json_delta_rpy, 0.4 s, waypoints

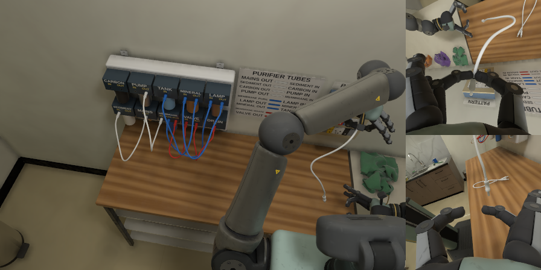R 386 -194 197, 0 95 -31, 96 -8 -26, 28, tips 0 -24 129, 23 100 132, 0 22 130, -23 102 129. L 511 -108 543, 2 -25 -97, 31 92 -23, 1, tips 0 11 130, 23 -90 139, 0 -7 132, -23 -90 139. Base. Camera -132 293 1329, 56 8 -83, 17 -98 2

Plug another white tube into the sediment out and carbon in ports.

{"right": {"position": {"x": 34.2, "y": 31.1, "z": 10.2}, "rotation": {"roll": -5.1, "pitch": -7.2, "yaw": 2.3}, "grip": 0.23, "thumb": {"thumb_x": 0.0, "thumb_y": -0.3, "thumb_z": 0.1}, "index": {"index_x": 0.0, "index_y": 3.4, "index_z": -3.4}, "middle": {"middle_x": 0.0, "middle_y": 0.1, "middle_z": -0.1}, "ring": {"ring_x": 0.0, "ring_y": 0.1, "ring_z": -0.1}}, "left": {"position": {"x": 0.0, "y": 0.1, "z": 0.1}, "grip": 0.00, "thumb": {"thumb_x": 0.0, "thumb_y": -8.0, "thumb_z": -5.0}, "index": {"index_x": 0.0, "index_y": 3.6, "index_z": 2.2}, "middle": {"middle_x": 0.0, "middle_y": 14.0, "middle_z": -9.1}, "ring": {"ring_x": 0.0, "ring_y": 3.9, "ring_z": 2.8}}, "base": {"forward": 0.0, "left": 0.1, "turn_left": 0.0}}
